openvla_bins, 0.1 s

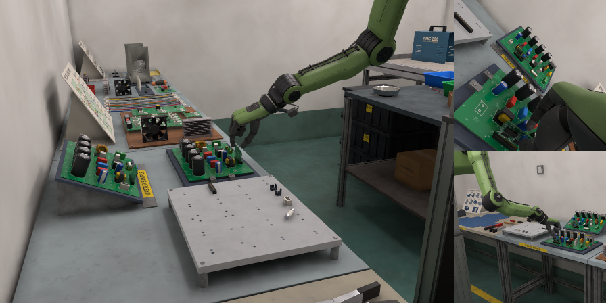R 35 -24 1235, -24 83 50, -95 -9 -30, 6, tips 15 31 124, 15 62 125, 6 43 71, -10 40 65. Base. Camera 414, -2 -94 -33

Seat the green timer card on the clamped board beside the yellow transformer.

128 128 128 128 128 128 7 128 131 128 128 124 128 128 128 130 128 128 128 128 128 128
